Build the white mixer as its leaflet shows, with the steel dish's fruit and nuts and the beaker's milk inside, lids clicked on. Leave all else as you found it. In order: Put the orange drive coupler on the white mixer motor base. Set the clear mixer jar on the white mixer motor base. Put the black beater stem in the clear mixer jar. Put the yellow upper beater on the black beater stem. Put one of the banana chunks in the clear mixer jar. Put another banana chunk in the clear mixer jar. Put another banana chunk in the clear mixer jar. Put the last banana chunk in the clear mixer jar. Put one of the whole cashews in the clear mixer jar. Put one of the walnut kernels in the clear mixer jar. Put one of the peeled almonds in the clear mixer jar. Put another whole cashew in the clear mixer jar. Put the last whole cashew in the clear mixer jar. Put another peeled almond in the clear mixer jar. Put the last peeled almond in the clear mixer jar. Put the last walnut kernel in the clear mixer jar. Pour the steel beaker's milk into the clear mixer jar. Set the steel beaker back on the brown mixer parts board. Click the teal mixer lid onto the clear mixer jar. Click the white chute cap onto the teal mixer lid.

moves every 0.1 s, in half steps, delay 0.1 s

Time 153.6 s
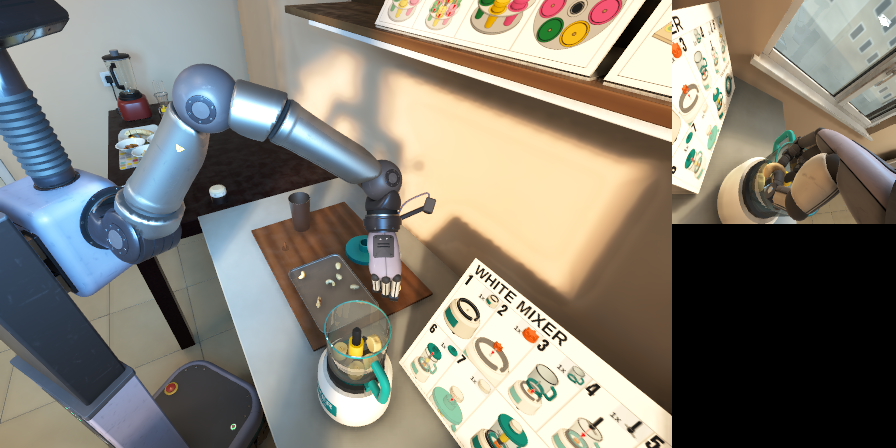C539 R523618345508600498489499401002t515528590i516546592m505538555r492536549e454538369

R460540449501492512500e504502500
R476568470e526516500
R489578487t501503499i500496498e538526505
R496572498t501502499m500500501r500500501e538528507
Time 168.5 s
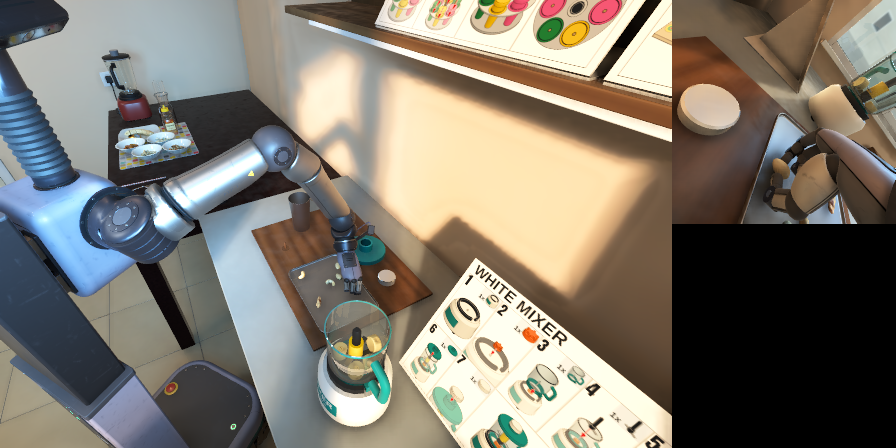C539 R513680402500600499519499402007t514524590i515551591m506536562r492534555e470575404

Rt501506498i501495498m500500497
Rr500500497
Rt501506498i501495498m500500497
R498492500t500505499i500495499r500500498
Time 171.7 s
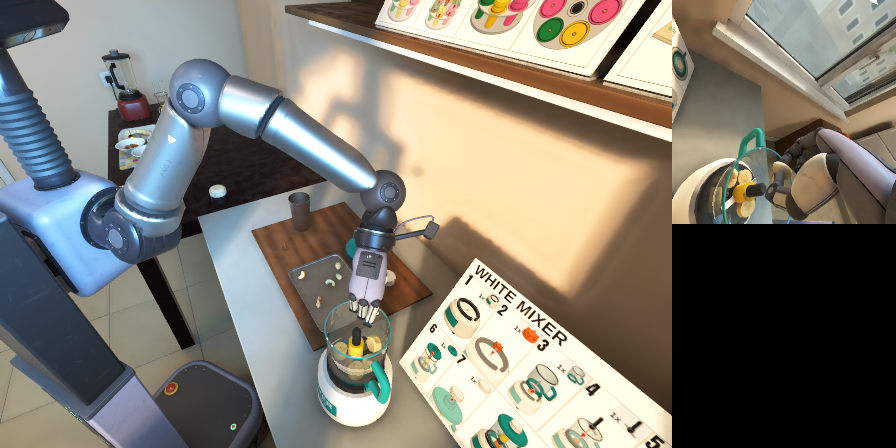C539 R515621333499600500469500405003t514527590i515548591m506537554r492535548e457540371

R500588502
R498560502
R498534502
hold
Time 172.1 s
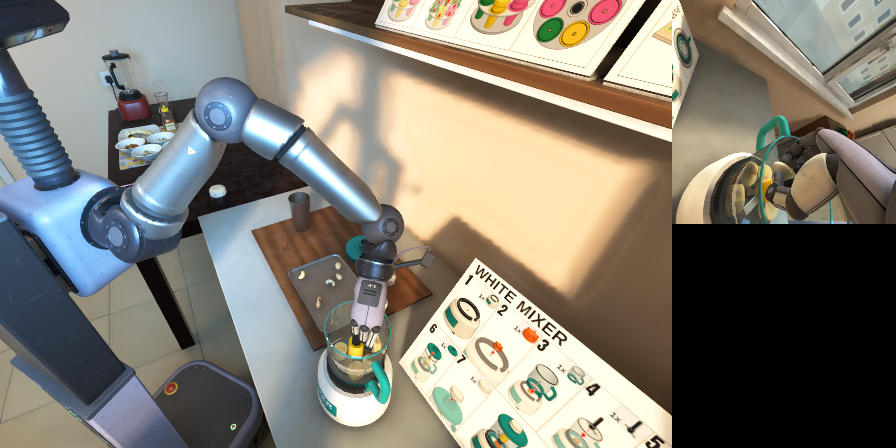C539 R515633333500600500469500405003t514527590i515548591m506537554r492535548e462545371

R498504500
Rt502505499r500501500
hold
hold
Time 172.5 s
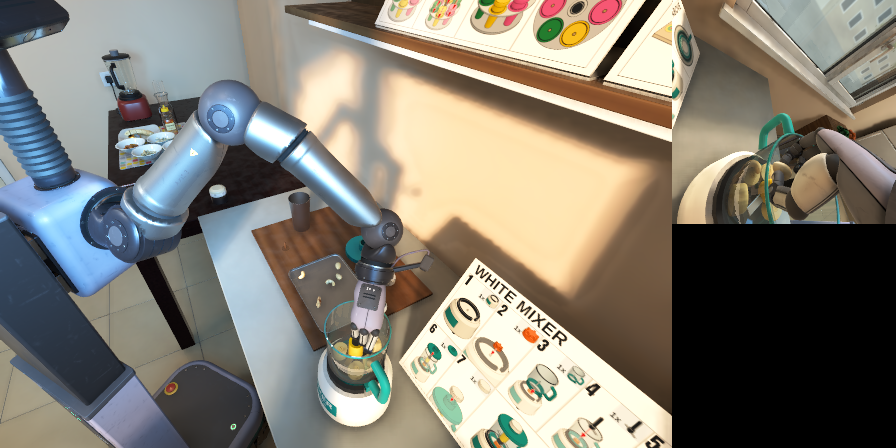C539 R515634333500600500469500405003t515528591i515548591m506537554r492536548e462545371

R498496502t501503498i501497499
R498492502t500501499i500499500
R498474502t499499500i500501500
R498454502t499498500i499502500
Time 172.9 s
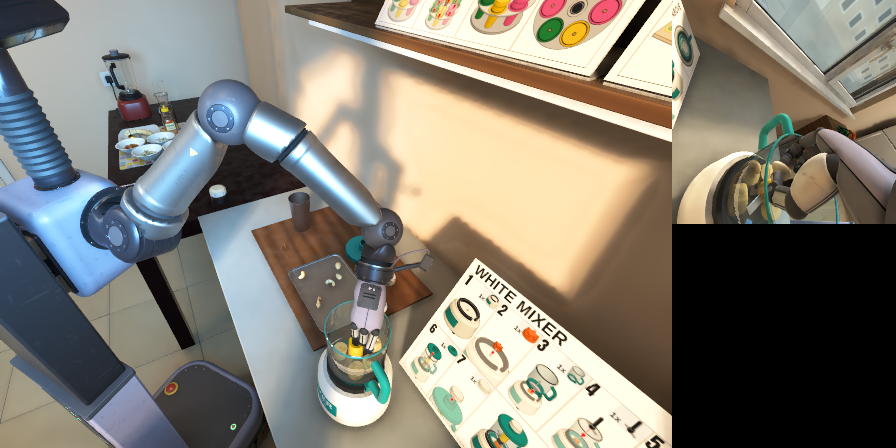C539 R515633333500600500469500405003t515527591i515548592m506537554r492536548e462545371

R498434502t500497500i500503500
R495426508500498500500t500496500i500504500e470474504
R494434528500494500500t499494501i499508500m500499504r500499503
R490454553500488500500t499496500i499507500m500500505r500498505
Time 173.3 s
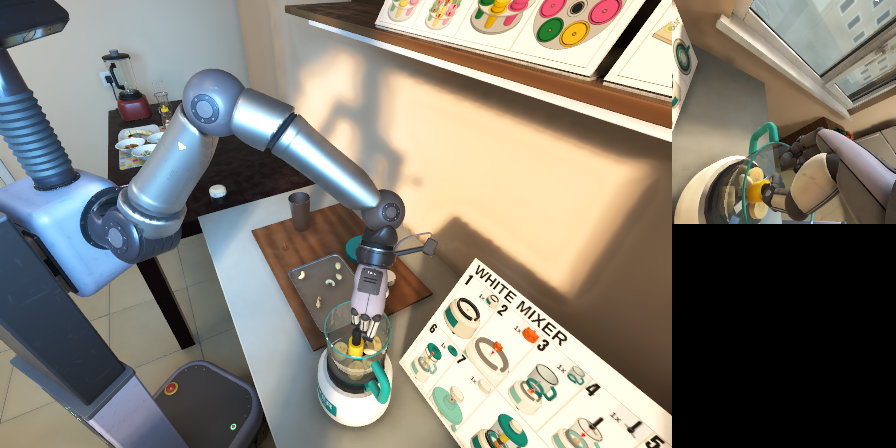C539 R515623333500600500469500405009t515523591i515552592m506537554r492536548e458541371

R485478587500480500500m500500505r500498505
R481494611500472500500m499500504r500499504
R478508625500466500500e463486555
R475518630500462500500m500500502e465492557
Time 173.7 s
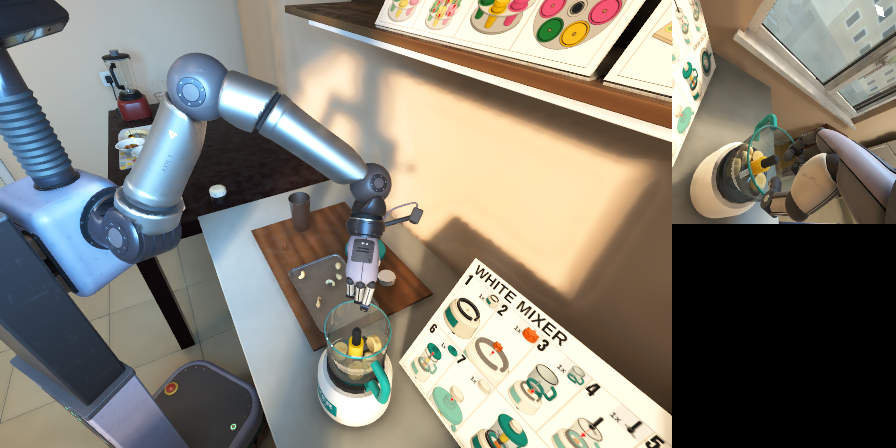C539 R512619350500600500484500401015t514520591i514558592m505537561r492534555e450536378

R469530628500460500500r500500501e465496557
R464538625500456500500e466498553
R456546617502454502500e466500551
R451554610502454500500
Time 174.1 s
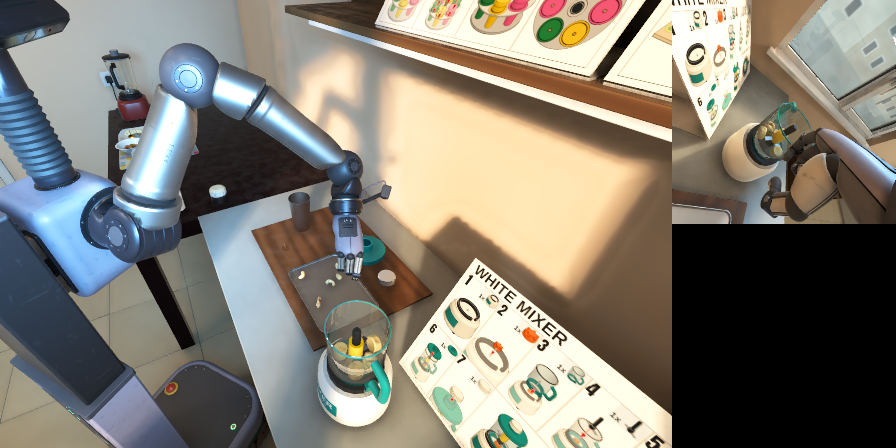C539 R508624368501600499505499400015t514520591i514558592m505537562r492534555e446536386

R444560602502454500500
R438566595500452500500
R435572589500452500500
R429578583500454500500
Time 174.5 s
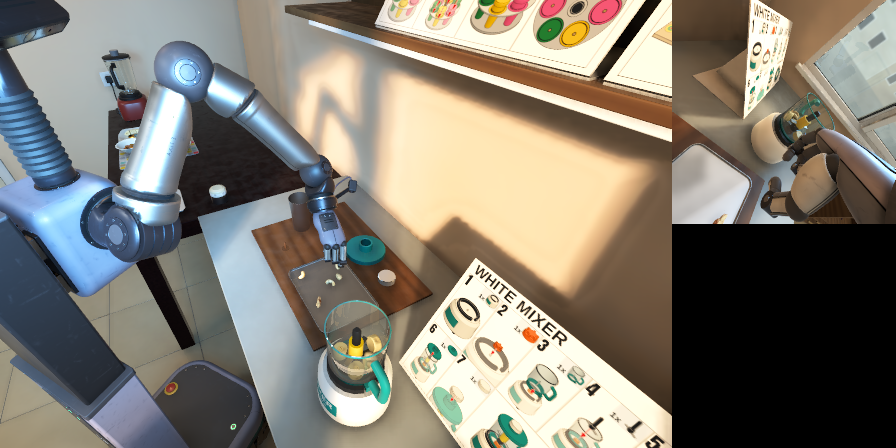C539 R498636387501600499535499406015t514520591i514558592m505537562r492534555e439537397

R425582578502454502500e475524560
R426584574502456502500e473532566
R426586570502458502500e468542572
R429586564502462500500e470550572
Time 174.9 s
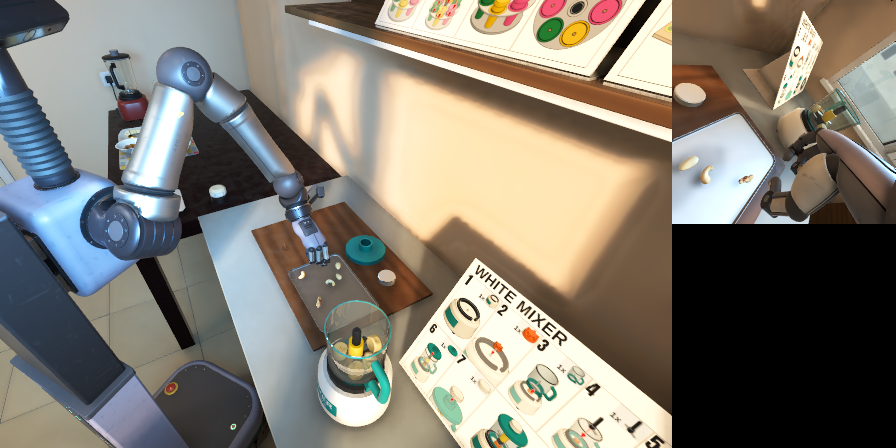C539 R488648399500600500555500417015t514520591i514558592m505537562r492534555e435541406

R435582557502468500500
R444576550502474500500e477554560
R457570539500482500500e486552551
R467562529500488500500e497548540
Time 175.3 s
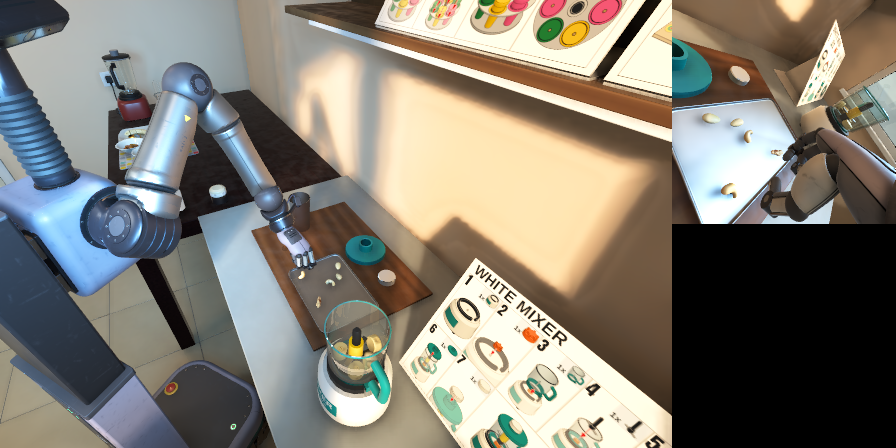C539 R478662408500600500569500428015t514520591i514558592m505537562r492534555e430549417

R479550516e506538529
R489536509502496500500e509528519
R496522502e507518511
R498512500e505512506
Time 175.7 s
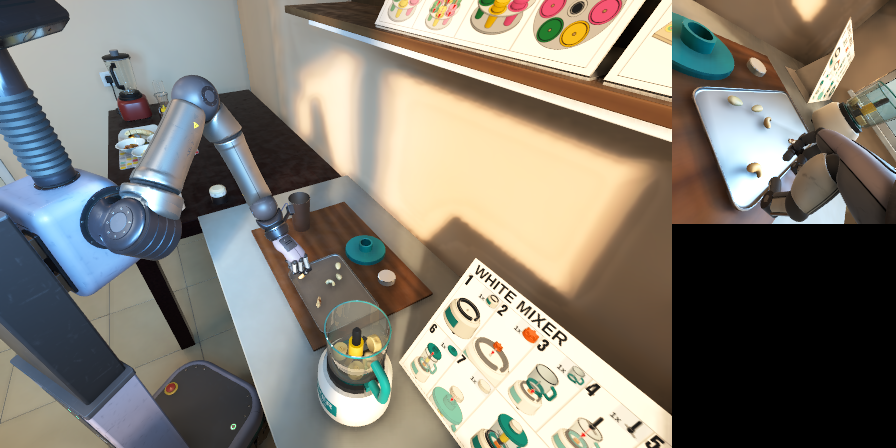C539 R474671411500600500572500431015t514520591i514558592m505537562r492534555e431557424

Re502506502
R498500500500500500500
hold
hold
R505508506500492500500
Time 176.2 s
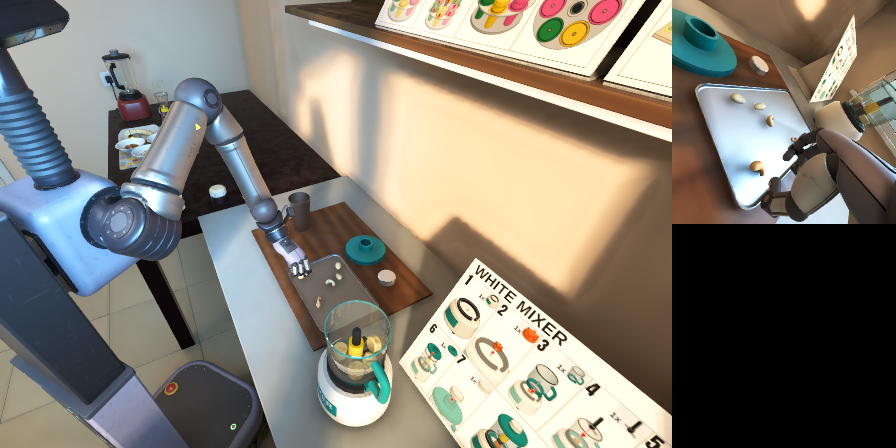C539 R474672411500600500572500431015t514520591i514558592m505537562r492534555e431558424

R511520511500482500500
R513532513498474500500e490540527
R511538513498474500500e488546529
R505538508500482500500e494542524
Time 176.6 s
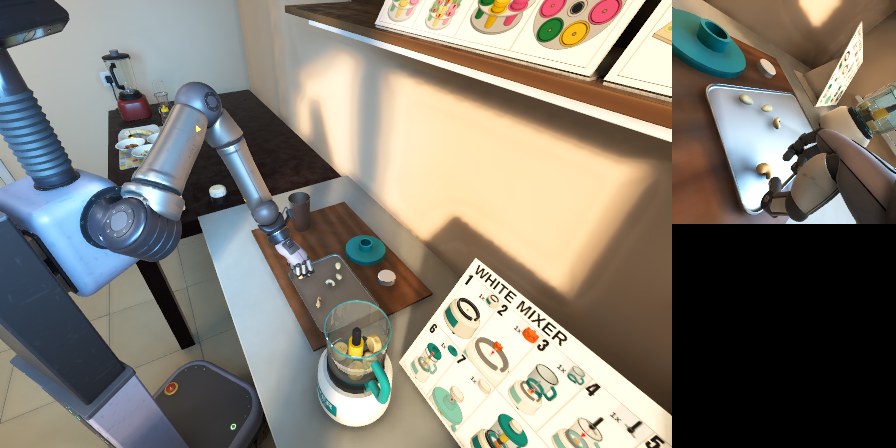C539 R476675413500600500579500438015t514520591i514558592m505537562r492534555e430563427

R502532504500490500500e499534518
R498520500e501520510
hold
hold
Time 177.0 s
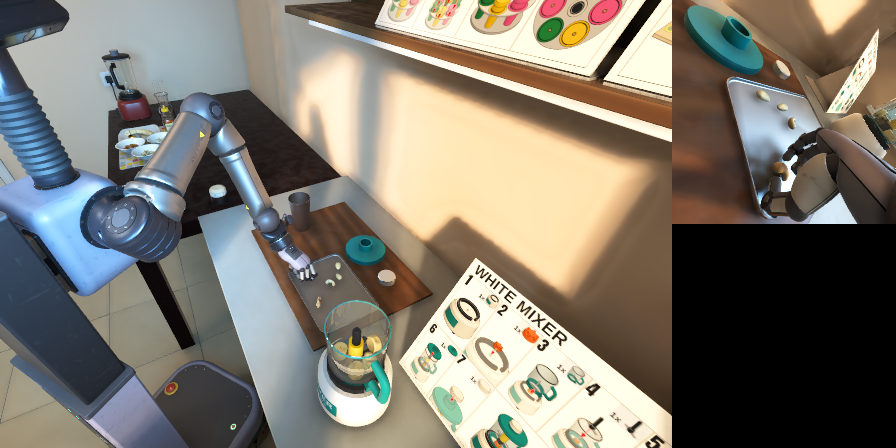C539 R477680413500600500582500443015t514520591i514558591m505537562r492534555e429567429

hold
Ri500501501
hold
Rt500505500i500496501
R498502502500498500500e502502500
R498502502500496500500i500496501e504500498
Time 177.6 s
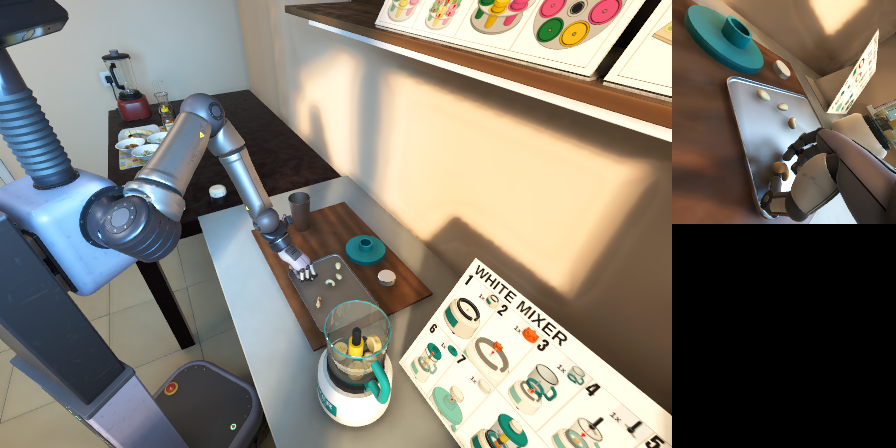C539 R477680413500600500583500444012t514522591i514556591m505537562r492534555e429567429

Ri500495501e508500497
R498502500500496500500
R498502500500496502500t500502500i500496500e506500498
R498502500500496502500t500502500i500495500e506500498
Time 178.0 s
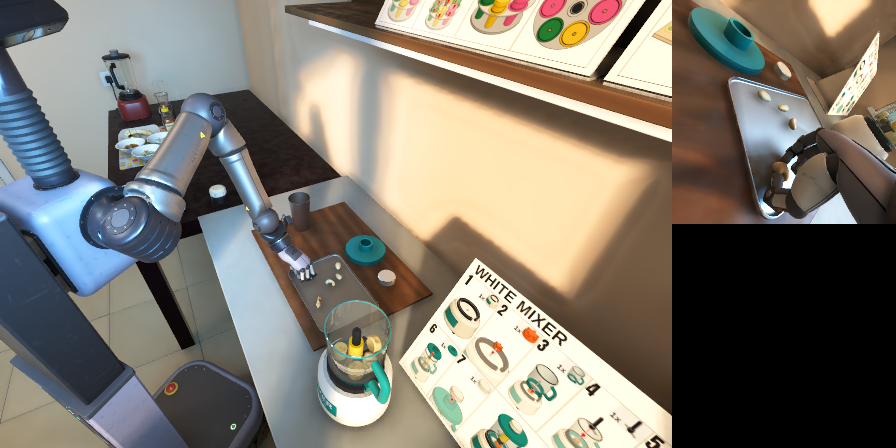C539 R477680413500600500584500445006t514525590i515552591m506537562r492534555e430567429

Rt500503500e508498497
Rt500503500i500496501
Rt500500499i500499500
Rt501502498i501498498m500500498r500500498
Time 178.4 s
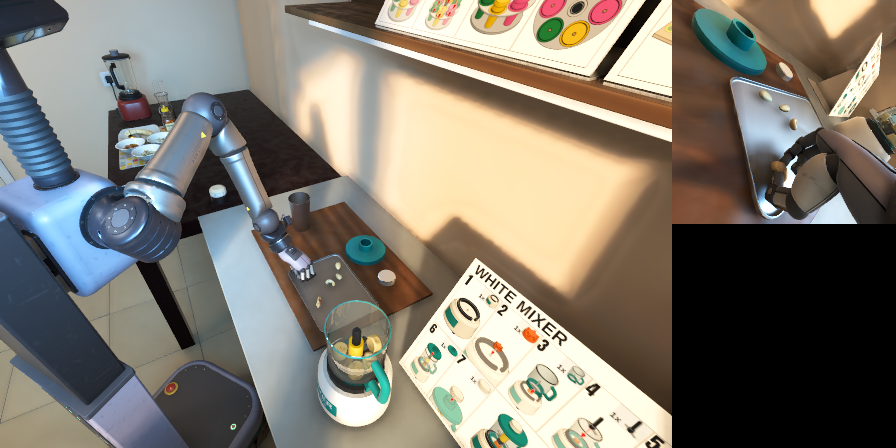C539 R477680413500600500584500446003t514527591i515548591m506537562r492534555e431567429

Rt501505497i501496497m500500497
R496500502t501505498r500500497
R498488500i500496499m500500497e513484489
R498472496r500500498e524464476
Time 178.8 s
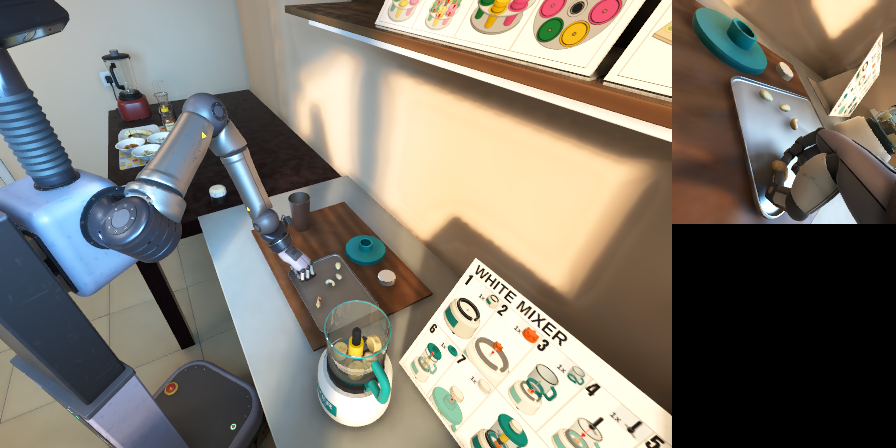C539 R477680413500600500585500447002t515528589i516547590m506537559r492534553e431567429

R499452486500504500500t500501500i500499500m500500497r500500498e527446462
R500436474500510498500i500499500r500500498
R501420458500518498500r500501499
R503408442500524500500
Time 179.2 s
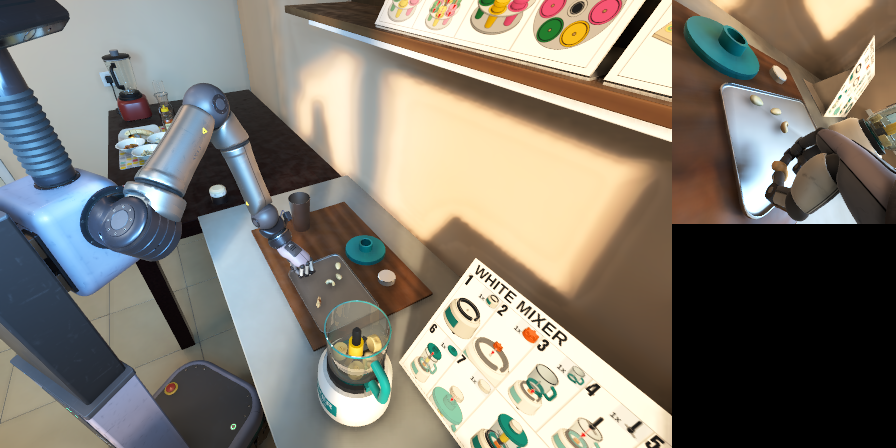C539 R477674412500600500583500445002t514528590i516547591m506537556r492534551e434559424

R504398428500530500500m500500501
R505394416500536500500e507404388
R503392412500540500500t500503499i500497499e496410377
R503392410500542500500e489420369
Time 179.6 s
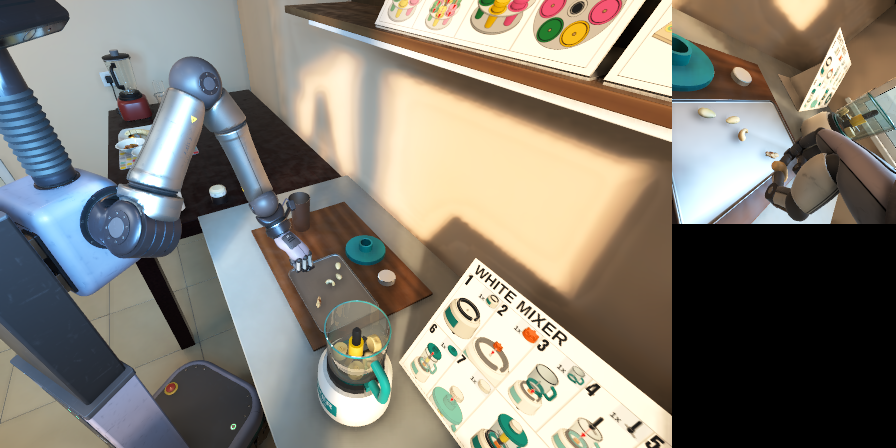C539 R478656399501600500572500430002t514527590i515547591m506537557r492535550e436540404

R503394408500544502500t501504499i501496499m500500499r500500499e481430362
R506396406498546502500i501496498r500501499e464444377
R510398404498548502500m500500498r500501498e441458415
R514398405498550502500t500504499e423472466
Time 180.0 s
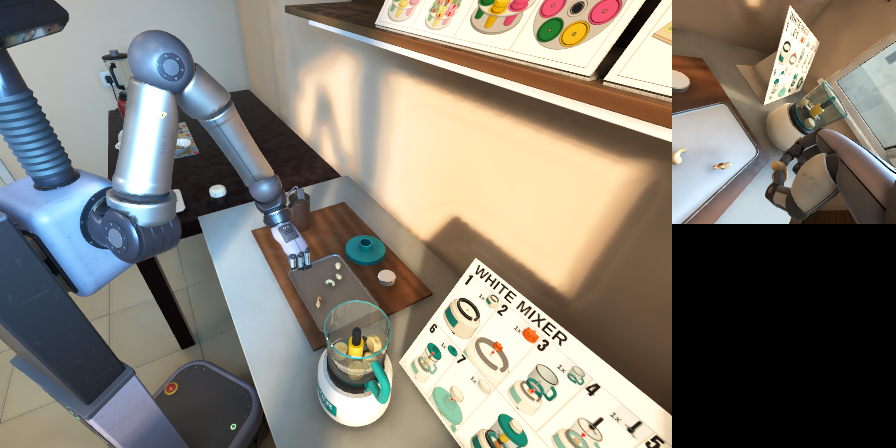C539 R480638384500600500552500415002t515528590i516547591m506537556r492535549e431529383

R522400405498550500500e428484500
R534404406500550500500e449494512
R546410405500548498500e485500507
R558416402500548500500e517502491
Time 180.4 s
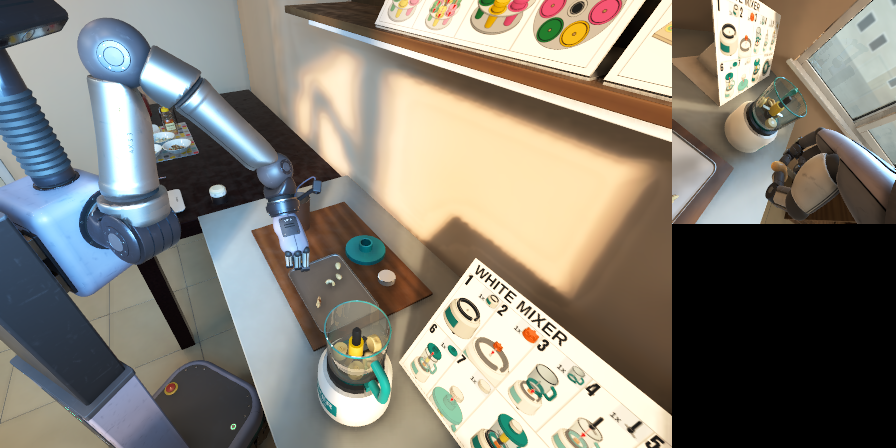C539 R483624370499600500529500404001t514528590i516547591m506537555r492536548e422527382

R568426401498546500500
R578436402498546500500
R586450405496544500500
R592464407498542498500e601524468
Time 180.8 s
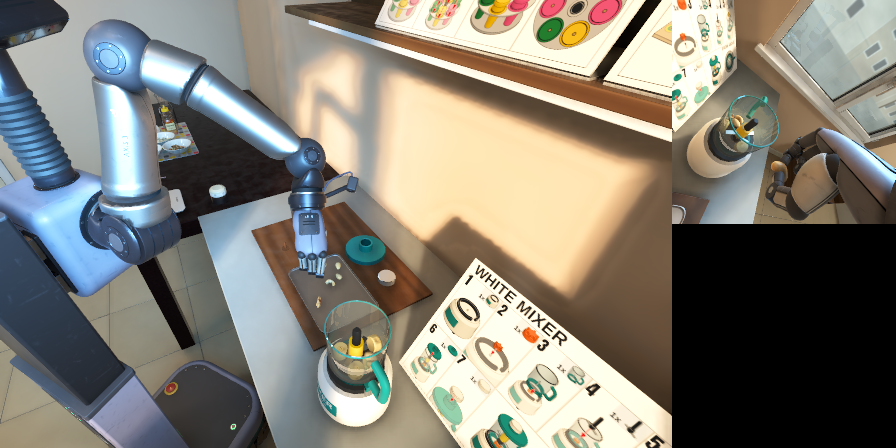C539 R494611353499600501502501400001t514528590i516547591m506537555r492536548e428528379

R587490415498536498500e605534472
R578518424498532498500
R561554441498528500500
R546582458498524500500
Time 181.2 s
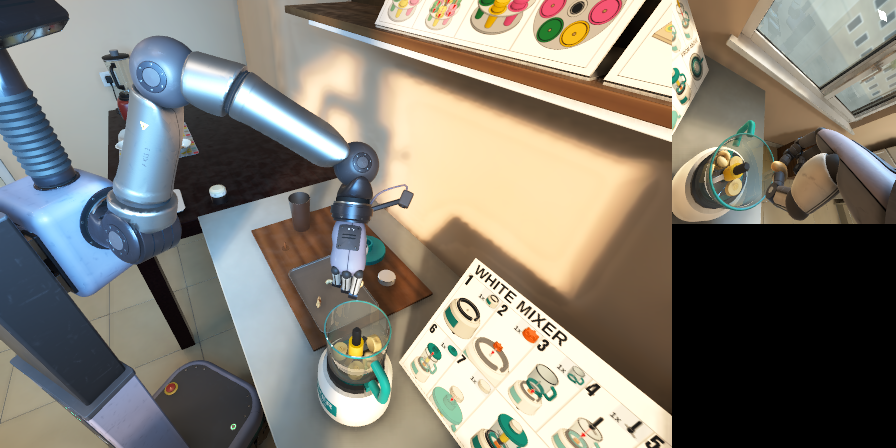C539 R508608339499600501480501402001t514528590i516547591m506537555r492536548e444532373

R526602476498518498500
R511608489
R500594498
R498574500
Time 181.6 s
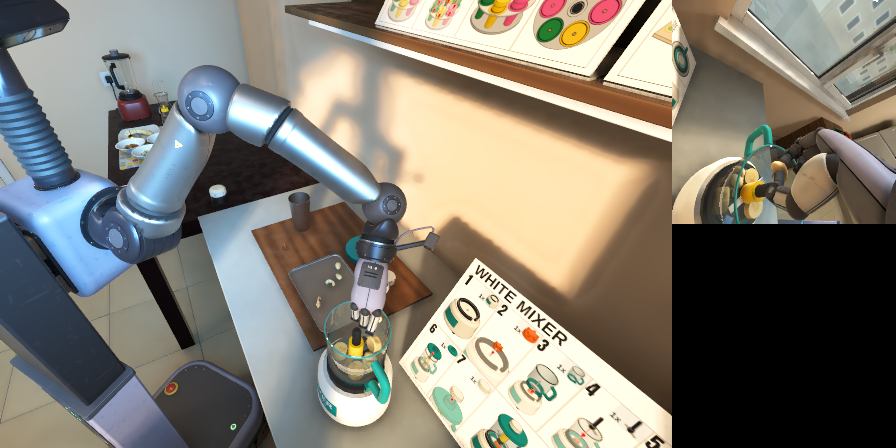C539 R515626333500600500468500405001t514528590i516547591m506537555r492536548e459542370

R498546502t501503499i500497499
Rt501502499i500498499m500500501r500499501
Rr500499502
R498500500m500500502
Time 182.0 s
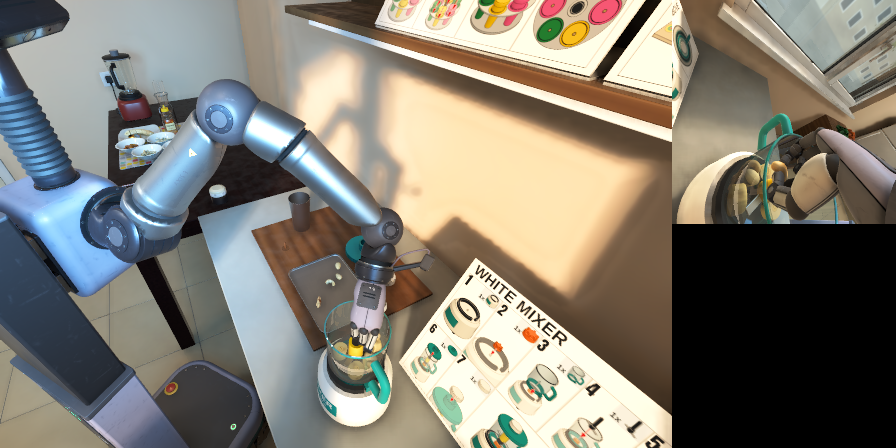C539 R515633333500600500468500405002t514528590i516547591m506537555r492535548e462544370

hold
hold
Rt500501500i500499500
R498492502t500500501i500499500m500500499
R498472502t500498500i500501500
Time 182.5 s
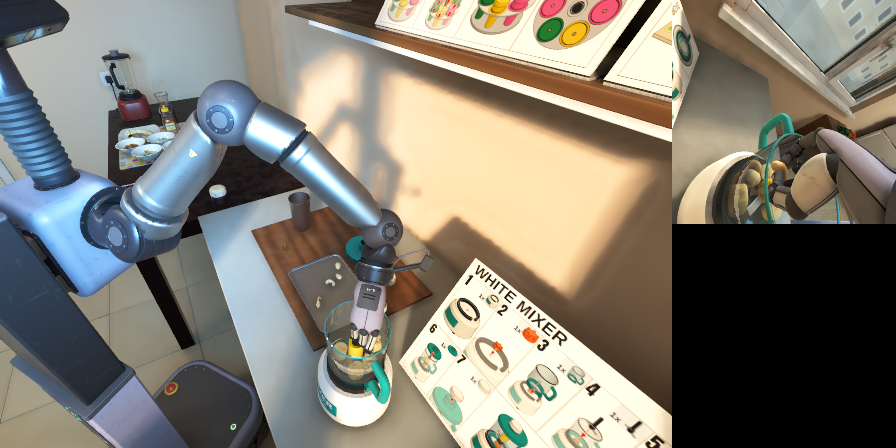C539 R515634333500600500468500405002t515527591i515547592m506537557r492535550e462544370

R498448502t500497499i500503499
R498418504500498500500t500496499i500504499
R497400508t500493500i499510500m500500502r500500501
R498402524500496500500t500495500m500500504r500499503e461470509
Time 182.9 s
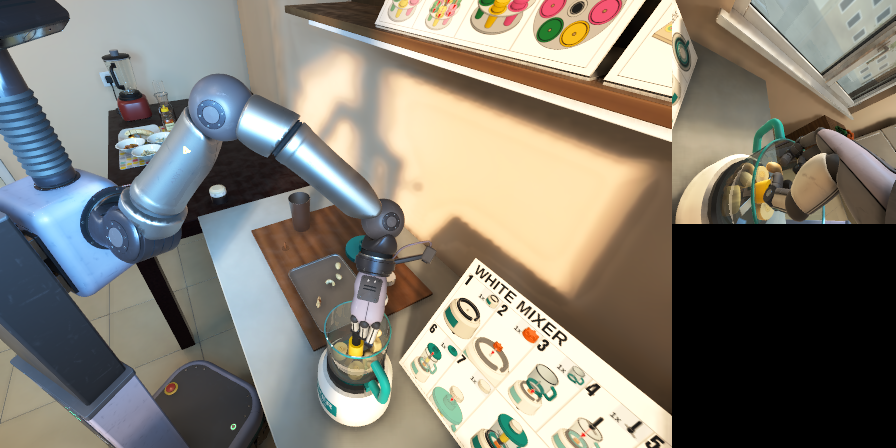C539 R515627333500600500469500405006t515524590i515550591m506537556r492535550e459542370

R498422544m500500505r500499504
R502460572500494502500
R504496597500492502500m499500503r500500502
R505532613500492500500e506512551
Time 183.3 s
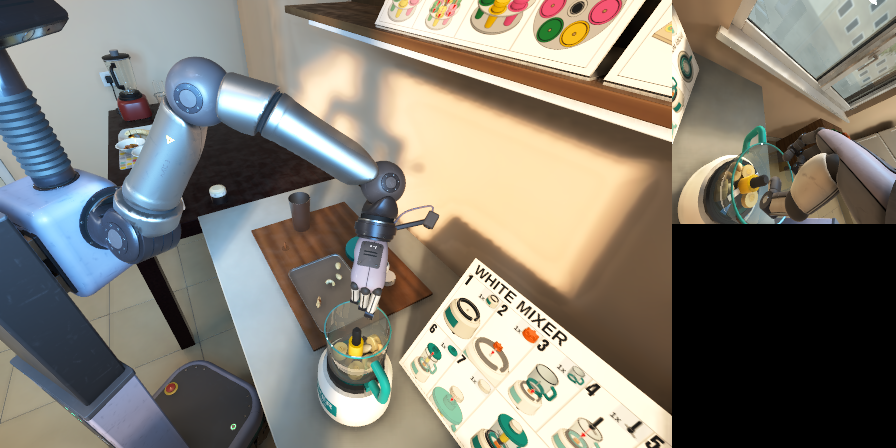C539 R515613339500600500471500404015t515520590i514558591m506537561r492534554e453537372

R502556619500490500500m500500501r500500501e513522559
R498572620500488500500e519528558
R492580618500488500500e523528540
R485582615502488500500e526528524
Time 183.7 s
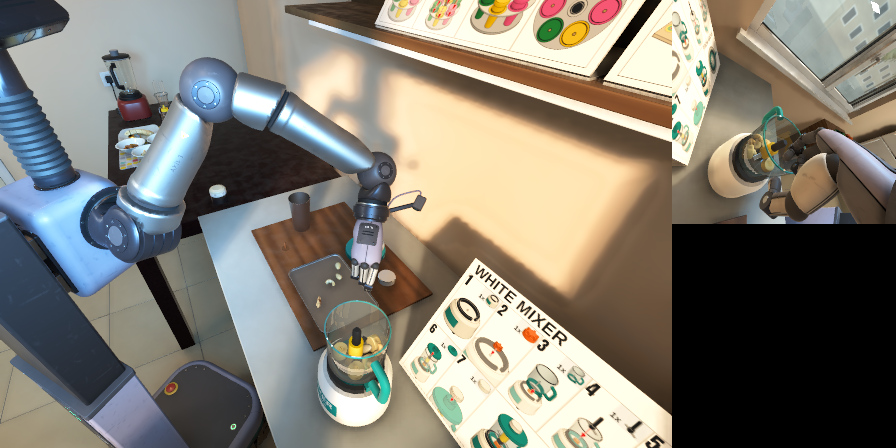C539 R516622360500600499477499403015t515520590i514558591m505537562r492534555e455541383

R477584612502488500500e529528518
R467586608502488500500e529530516
R459586605502486500500e529532516
R448586600502488500500e526534522
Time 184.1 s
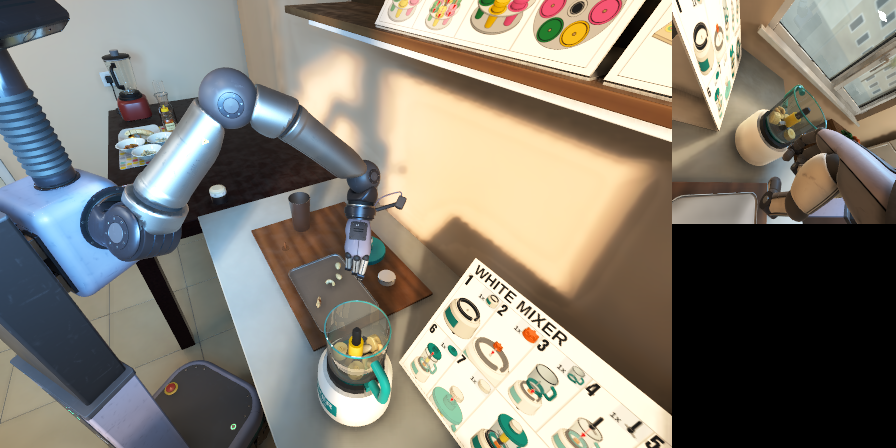C539 R512637379500600499484499401015t515520590i514558591m505537562r492534555e460546386

R440586595502488500500e517536538
R434586591502488500500e517540543
R433586585500490500500e516544545
R438584575500490500500
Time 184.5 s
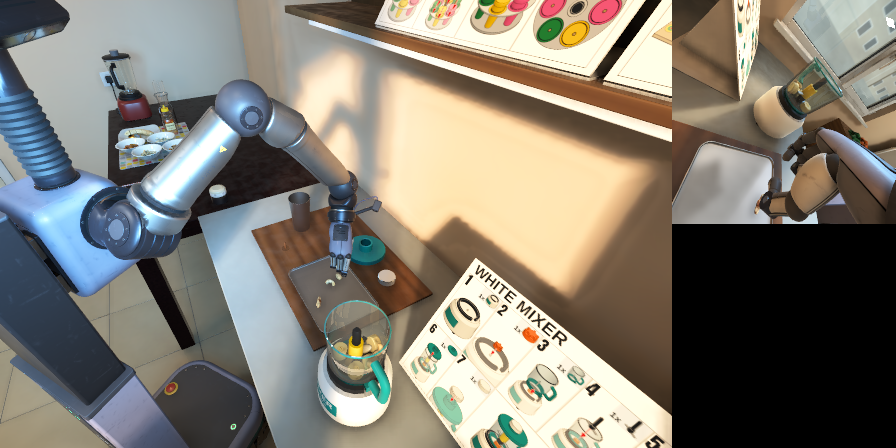C539 R503651395500600499491499400015t515520590i514558591m505537562r492534555e463553393

R445580564
R458572551502494500500
R467564537
R480552520
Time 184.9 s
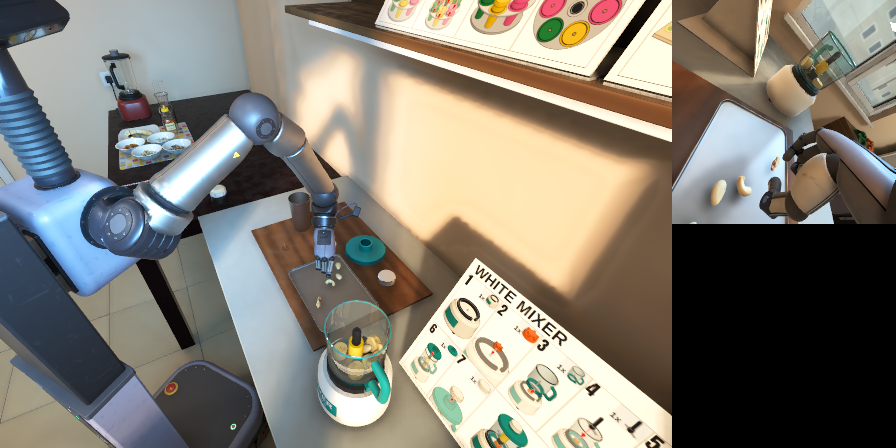C539 R495663404500600499495499400015t515520590i514558591m505537562r492534555e464559400

R489540509
R496526504
hold
R498504500
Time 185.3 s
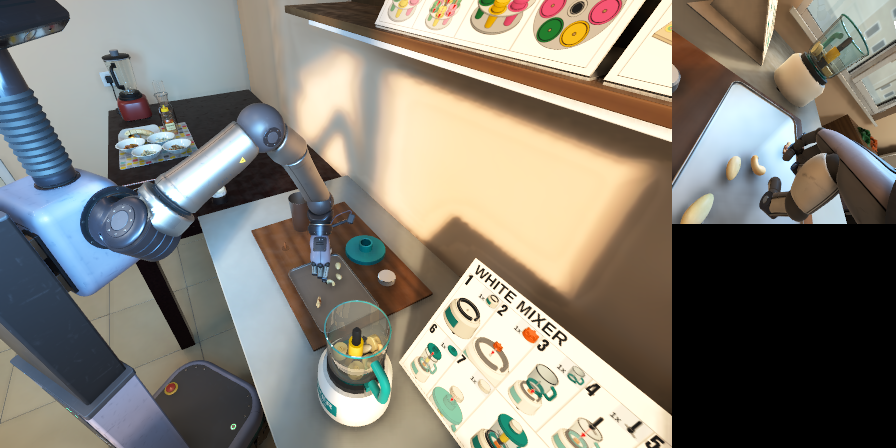C539 R493671407499600500496500400015t515520590i514558591m505537562r492534555e465564403

hold
hold
R508508501500502498500
R516518503500506498500
R520530504500508498500
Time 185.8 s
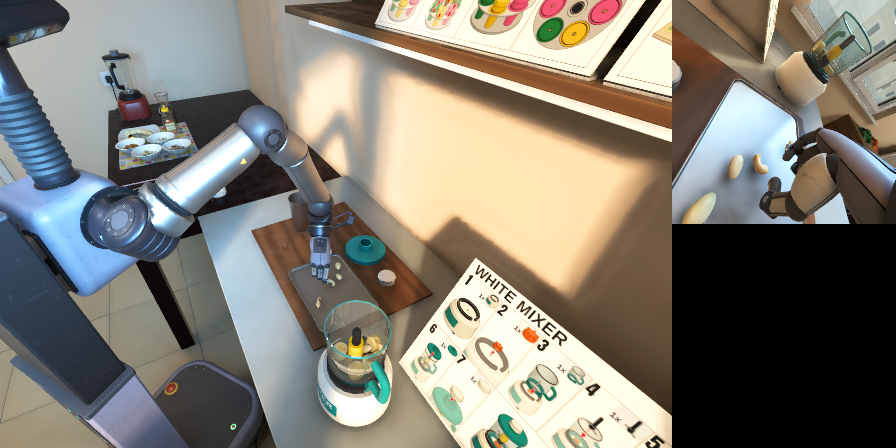C539 R493672407500600500495500400015t515520590i514558591m505537562r492534555e466565403

R518536503500510500500e525542494
R510536501e523540494
R504530500
R500520500
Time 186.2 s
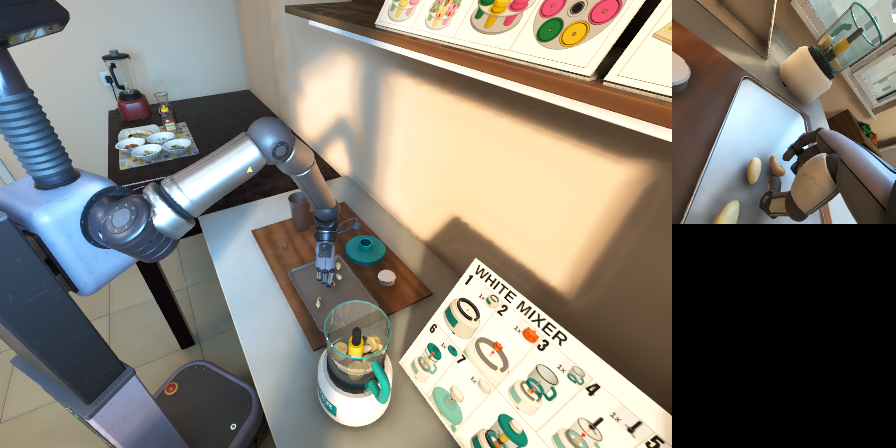C539 R497678408500600500491500400015t515520590i514558591m505537562r492534555e469571403

hold
hold
Rt499501500i499501501
hold
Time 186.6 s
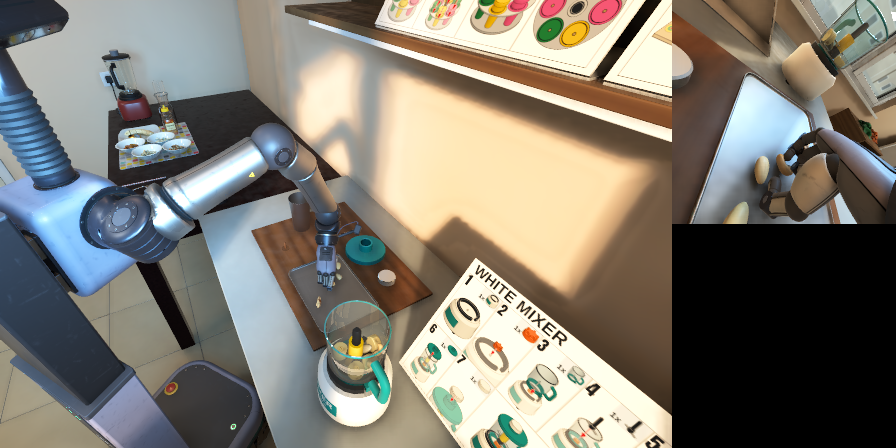C539 R497680408500600500490500400015t514520590i514558591m505537562r492534555e470574403

Rt499501501
Rt500505500i500496501
R498502500502498500500
R498502500502496500500t501504500
Ri501496501
R498502502500496500500i500496501
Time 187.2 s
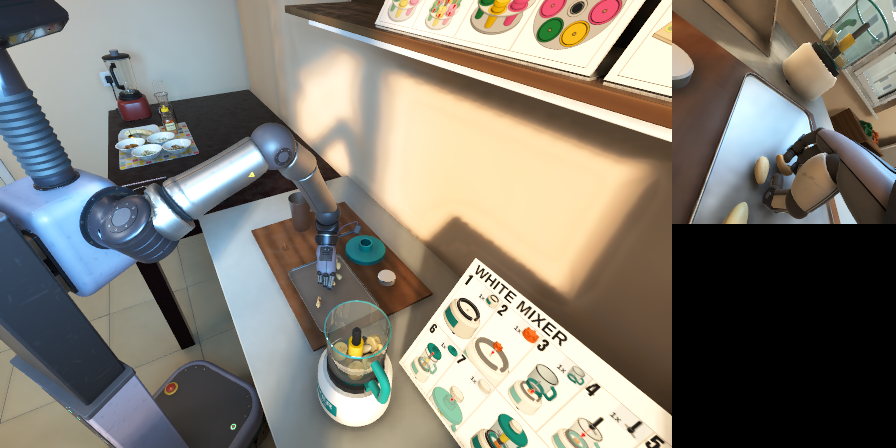C539 R497680407500600500491500400008t514525590i515554591m505537562r492534555e470573403

R498502502500496500500t500502500i500496501
R498502502500496500500t500502500i500496501
Rt500503500i500496501
Rt500503500i500496501
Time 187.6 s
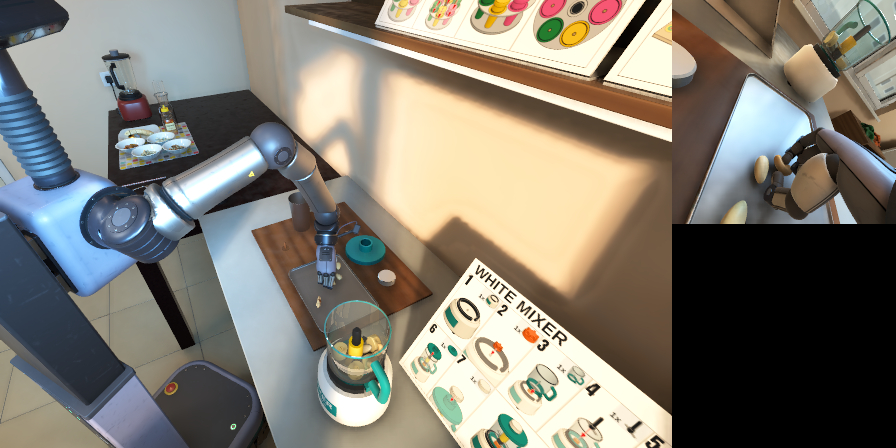C539 R497680408500600500493500400004t515527590i515549591m505537562r492534555e469573404

Rt500503500i500496501
Rt500500499i500499499
Rt501503498i501498498m500500498r500500498
R500500502t501505497i501496497m500500497
